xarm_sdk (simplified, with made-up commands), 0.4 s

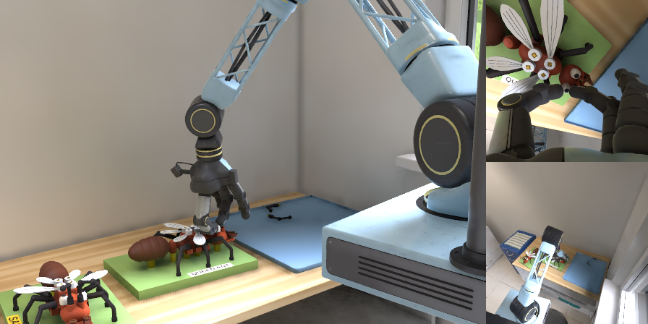R 684 -31 870, 5 -13 -99, 31 -94 14, 9, tips 0 -18 158, 30 95 176, 0 14 160, -30 94 176. Camera -353 921 1361, 69 -69 -23, -71 -70 -2
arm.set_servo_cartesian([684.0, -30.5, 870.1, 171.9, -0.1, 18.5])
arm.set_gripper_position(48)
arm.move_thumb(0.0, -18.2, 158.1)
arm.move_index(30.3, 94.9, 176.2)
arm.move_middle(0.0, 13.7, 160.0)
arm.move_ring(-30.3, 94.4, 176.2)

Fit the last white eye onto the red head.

arm.set_servo_cartesian([683.7, -30.3, 861.3, 172.0, -0.6, 18.5])
arm.set_gripper_position(0)
arm.move_thumb(0.0, -12.9, 154.5)
arm.move_index(30.3, 95.7, 175.7)
arm.move_middle(0.0, 4.1, 155.7)
